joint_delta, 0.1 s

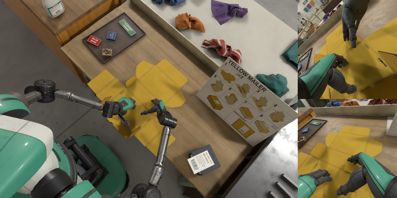R joints 46 32 -49 78 73 -60 38, 532 -59 56, -37 60 -71, 92 14 -37, 96, tips 15 -8 124, 21 101 126, 4 105 125, -12 105 122, -28 103 103. L joints 38 24 -63 105 13 -85 64, 437 9 21, -9 -2 -100, -100 -1 9, 73, tips 15 -2 124, 21 -89 126, 4 -90 125, -12 -92 122, -28 -94 108. Torso joints 311. Base. Camera 243 -272 1183, 27 21 -94, 71 -70 5

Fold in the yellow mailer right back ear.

R445563575532606508461479t500510500i500491499m500487500r500489500l500493504 L500493500475520502490506t500500500i501493499m500496501r500500500l500500500
